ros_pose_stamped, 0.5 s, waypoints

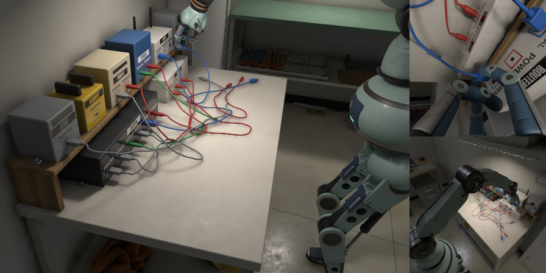R 695 -58 149, 38 -8 -92, 92 -7 39, 22, tips 0 28 102, 13 3 147, -14 5 149. Base. Camera 336 1135 565, 18 -82 -54, -97 -24 4
pose: {position: {x: 0.6953, y: -0.0584, z: 0.1488}, orientation: {x: 0.723, y: 0.661, z: 0.114, w: 0.162}}
gripper: {position: 0.0221}
thumb: {thumb_x: 0.0000, thumb_y: 0.0285, thumb_z: 0.1022}
index: {index_x: 0.0132, index_y: 0.0026, index_z: 0.1471}
middle: {middle_x: -0.0145, middle_y: 0.0048, middle_z: 0.1486}
base: {forward: 0.0000, left: 0.0000, turn_left: 0.000}

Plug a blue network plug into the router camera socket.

pose: {position: {x: 0.6995, y: -0.0699, z: 0.1500}, orientation: {x: 0.722, y: 0.664, z: 0.118, w: 0.153}}
gripper: {position: 0.0067}
thumb: {thumb_x: 0.0000, thumb_y: 0.0289, thumb_z: 0.1025}
index: {index_x: -0.0006, index_y: 0.0023, index_z: 0.1417}
middle: {middle_x: -0.0001, middle_y: 0.0027, middle_z: 0.1424}
base: {forward: 0.0000, left: 0.0002, turn_left: 0.000}
